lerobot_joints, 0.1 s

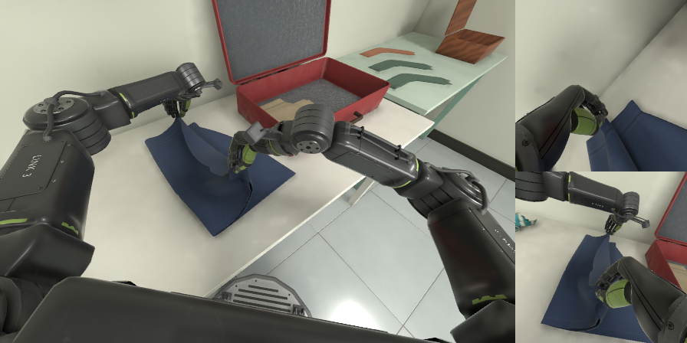R joints 69 21 -66 116 62 -67 58, 378 111 143, -24 39 -89, 77 63 7, 0, tips 12 43 123, 19 58 125, 3 57 124, -13 53 122, -27 54 109. L joints 89 35 -95 61 -135 84 -110, 650 391 80, -10 28 -96, -72 -68 -12, 0, tips 16 -51 119, 22 -56 124, 4 -56 124, -12 -53 122, -27 -55 110. Torso joints 296. Base. Head 9 52. Camera 98 13 498, 61 9 -79, 15 -99 0
{"right_j1.pos": 69.2, "right_j2.pos": 20.6, "right_j3.pos": -66.1, "right_j4.pos": 116.3, "right_j5.pos": 61.9, "right_j6.pos": -67.1, "right_j7.pos": 58.1, "right_grip.pos": 0, "right_thumb_x.pos": 12.4, "right_thumb_y.pos": 42.7, "right_thumb_z.pos": 122.7, "right_index_x.pos": 18.7, "right_index_y.pos": 58.0, "right_index_z.pos": 125.3, "right_middle_x.pos": 3.3, "right_middle_y.pos": 56.9, "right_middle_z.pos": 124.2, "right_ring_x.pos": -13.2, "right_ring_y.pos": 52.6, "right_ring_z.pos": 121.6, "right_little_x.pos": -27.4, "right_little_y.pos": 54.2, "right_little_z.pos": 109.3, "left_j1.pos": 88.8, "left_j2.pos": 35.1, "left_j3.pos": -95.0, "left_j4.pos": 61.3, "left_j5.pos": -135.0, "left_j6.pos": 83.9, "left_j7.pos": -109.9, "left_grip.pos": 0, "left_thumb_x.pos": 15.9, "left_thumb_y.pos": -51.2, "left_thumb_z.pos": 119.1, "left_index_x.pos": 22.4, "left_index_y.pos": -55.7, "left_index_z.pos": 124.1, "left_middle_x.pos": 4.2, "left_middle_y.pos": -55.6, "left_middle_z.pos": 124.5, "left_ring_x.pos": -12.5, "left_ring_y.pos": -53.0, "left_ring_z.pos": 121.6, "left_little_x.pos": -27.2, "left_little_y.pos": -55.0, "left_little_z.pos": 109.5, "t1.pos": 296.3, "forward.pos": 0.0, "left.pos": 0.0, "turn_left.pos": 0.0, "pan.pos": 8.5, "tilt.pos": 51.6}

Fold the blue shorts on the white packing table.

{"right_j1.pos": 65.2, "right_j2.pos": 24.7, "right_j3.pos": -63.9, "right_j4.pos": 113.7, "right_j5.pos": 66.3, "right_j6.pos": -60.6, "right_j7.pos": 51.3, "right_grip.pos": 0, "right_thumb_x.pos": 19.8, "right_thumb_y.pos": 72.7, "right_thumb_z.pos": 106.0, "right_index_x.pos": 20.0, "right_index_y.pos": 38.0, "right_index_z.pos": 116.4, "right_middle_x.pos": 4.3, "right_middle_y.pos": 48.1, "right_middle_z.pos": 120.2, "right_ring_x.pos": -12.9, "right_ring_y.pos": 51.3, "right_ring_z.pos": 121.1, "right_little_x.pos": -27.3, "right_little_y.pos": 54.2, "right_little_z.pos": 109.3, "left_j1.pos": 88.5, "left_j2.pos": 32.6, "left_j3.pos": -96.8, "left_j4.pos": 58.8, "left_j5.pos": -137.1, "left_j6.pos": 84.9, "left_j7.pos": -109.8, "left_grip.pos": 0, "left_thumb_x.pos": 19.1, "left_thumb_y.pos": -70.9, "left_thumb_z.pos": 107.4, "left_index_x.pos": 20.2, "left_index_y.pos": -41.1, "left_index_z.pos": 117.4, "left_middle_x.pos": 4.6, "left_middle_y.pos": -47.6, "left_middle_z.pos": 120.7, "left_ring_x.pos": -12.5, "left_ring_y.pos": -53.0, "left_ring_z.pos": 121.6, "left_little_x.pos": -27.1, "left_little_y.pos": -55.0, "left_little_z.pos": 109.5, "t1.pos": 296.4, "forward.pos": -0.1, "left.pos": 0.1, "turn_left.pos": 0.0, "pan.pos": 8.5, "tilt.pos": 51.6}
